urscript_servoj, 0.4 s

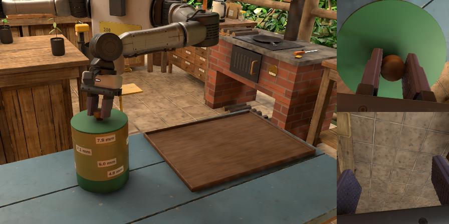R joints 82 60 -72 101 88 -100 -122, 520 -364 261, 2 1 -100, -32 -95 -2, 94. L joints 92 39 -96 78 -100 73 44, 676 264 214, 31 2 -95, 5 -100 0, 29. Torso joints 380. Base. Camera 1329 708 589, -84 -32 -43, -37 93 4
servoj([1.4346, 1.0514, -1.2561, 1.7558, 1.5338, -1.7540, -2.1240]) # right
rq_move(0) # right
servoj([1.6137, 0.6726, -1.6696, 1.3648, -1.7413, 1.2807, 0.7752]) # left
rq_move(177) # left
set_torso([0.380])
set_base([0.000, 0.000, 0.0000])

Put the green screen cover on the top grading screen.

servoj([1.6099, 0.6729, -1.6703, 1.3658, -1.7443, 1.2769, 0.7770]) # left
rq_move(109) # left
set_base([0.000, 0.000, 0.0002])
